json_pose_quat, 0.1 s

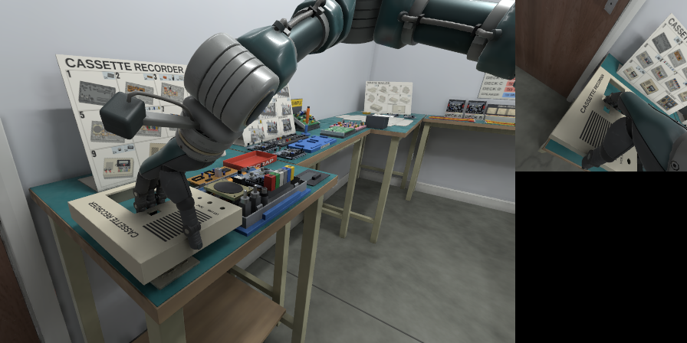R 480 130 56, 1 3 -100, 100 8 1, 96, tips 15 -12 123, 21 110 122, 4 107 125, -13 108 121, -28 102 103. Base. Camera 180 279 253, 62 -70 -34, -74 -67 3
{"arm": {"position": [0.480, 0.130, 0.056], "rotation": [0.005, -0.676, -0.736, -0.014], "gripper": 0.096, "thumb": [0.015, -0.012, 0.123], "index": [0.021, 0.110, 0.122], "middle": [0.004, 0.107, 0.125], "ring": [-0.013, 0.108, 0.121], "little": [-0.028, 0.102, 0.103]}, "base": [0.000, 0.000, 0.000]}

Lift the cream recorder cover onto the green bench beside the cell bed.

{"arm": {"position": [0.480, 0.130, 0.032], "rotation": [0.004, -0.677, -0.736, -0.016], "gripper": 0.090, "thumb": [0.010, 0.010, 0.125], "index": [0.021, 0.088, 0.126], "middle": [0.004, 0.096, 0.126], "ring": [-0.012, 0.094, 0.124]}}
